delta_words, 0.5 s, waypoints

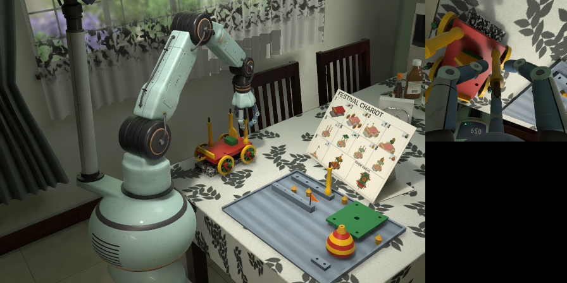R 83 794 1630, 3 100 3, 64 0 -77, 28, tips 0 -22 147, 19 11 147, -19 11 147. Base. Camera 961, -3 47 88, 100 6 0

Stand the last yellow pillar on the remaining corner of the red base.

R right 17 up 76 near 19 open 1t500499500i500501500m500500500
